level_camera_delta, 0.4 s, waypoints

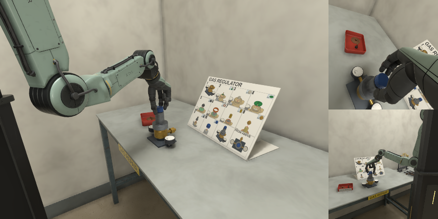R -40 269 849, 0 100 0, 46 0 89, 51, tips 19 20 148, 31 90 149, 8 90 149, -14 50 73. Base. Camera 1235, -2 31 95, 100 6 0

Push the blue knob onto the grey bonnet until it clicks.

R500491500500500500499t500501501i499500500m501500500r500499506 B500500500
